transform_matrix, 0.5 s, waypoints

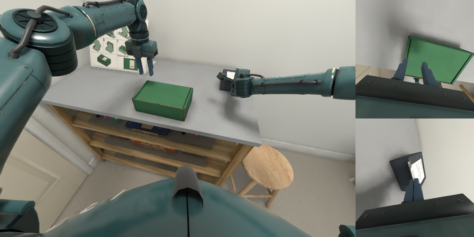R 698 -250 91, 89 -20 -41, 40 -9 91, 0. L 642 170 154, 0 0 -100, -23 -97 0, 36. Base. Head 3 47. Camera 110 4 436, 68 4 -73, 5 -100 0
right matrix: 0.220 0.402 0.889 0.698 0.976 -0.090 -0.201 -0.250 -0.001 0.911 -0.411 0.091; gripper: 0.000
left matrix: 0.974 -0.225 0.000 0.642 -0.225 -0.974 0.002 0.170 0.000 -0.002 -1.000 0.154; gripper: 0.036
base: 0.000 0.000 0.000
head: 0.052 0.821

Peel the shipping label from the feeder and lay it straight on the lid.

right matrix: 0.220 0.401 0.889 0.672 0.976 -0.092 -0.200 -0.224 0.002 0.911 -0.412 0.184
left matrix: 0.974 -0.226 0.002 0.641 -0.226 -0.974 0.002 0.170 0.002 -0.002 -1.000 0.155
